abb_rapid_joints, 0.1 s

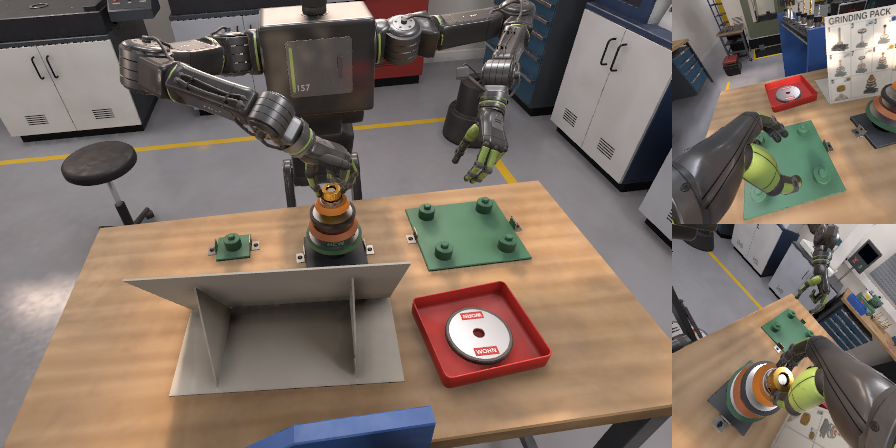R joints 108 27 -108 87 138 -60 -59, 454 -17 192, -1 -1 -100, -26 96 0, 33, tips 15 23 124, 24 69 125, 6 71 125, -10 40 58, -21 40 53. L joints 69 100 -76 133 81 -38 52, 378 300 156, 5 -47 -88, -100 -10 0, 62, tips 15 -8 124, 24 -85 125, 6 -85 126, -10 -40 66, -21 -40 59. Torso joints 463. Base. Camera 1176 -70 723, -75 6 -66, 12 99 -4
T_ROB_R: MoveAbsJ [107.9,27.0,-107.8,87.2,138.3,-59.8,-59.5], vmax, fine, tool0;
T_ROB_R: g_MoveTo 32.5;
T_ROB_R: Set_thumb [14.8,22.7,124.1];
T_ROB_R: Set_index [24.1,69.3,125.4];
T_ROB_R: Set_middle [6.3,71.2,125.1];
T_ROB_R: Set_ring [-9.6,40.3,58.0];
T_ROB_R: Set_little [-21.2,39.8,52.6];
T_ROB_L: MoveAbsJ [69.5,100.0,-76.1,132.5,80.7,-38.1,52.4], vmax, fine, tool0;
T_ROB_L: g_MoveTo 62.0;
T_ROB_L: Set_thumb [14.8,-8.1,124.4];
T_ROB_L: Set_index [23.7,-84.9,125.0];
T_ROB_L: Set_middle [6.1,-85.4,125.5];
T_ROB_L: Set_ring [-9.9,-40.2,66.2];
T_ROB_L: Set_little [-21.3,-39.5,59.3];
Set_torso [463.1];
Set_base [0.0,0.0,0.0];

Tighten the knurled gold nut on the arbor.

T_ROB_R: MoveAbsJ [118.0,29.5,-119.1,100.1,130.6,-39.0,-29.9], vmax, fine, tool0;
T_ROB_R: g_MoveTo 17.5;
T_ROB_R: Set_thumb [16.6,32.7,122.6];
T_ROB_R: Set_index [23.0,63.0,124.1];
T_ROB_R: Set_middle [6.3,65.1,123.5];
T_ROB_R: Set_ring [-10.1,41.2,56.8];
T_ROB_R: Set_little [-21.0,40.2,51.9];
T_ROB_L: MoveAbsJ [69.4,99.9,-76.2,132.5,80.6,-38.0,52.4], vmax, fine, tool0;
T_ROB_L: g_MoveTo 61.6;
T_ROB_L: Set_thumb [14.6,-7.8,124.4];
T_ROB_L: Set_index [23.7,-84.8,125.0];
T_ROB_L: Set_middle [6.1,-86.0,125.5];
T_ROB_L: Set_ring [-9.3,-40.2,65.7];
T_ROB_L: Set_little [-21.1,-39.5,59.3];
Set_base [0.0,-0.1,0.0];
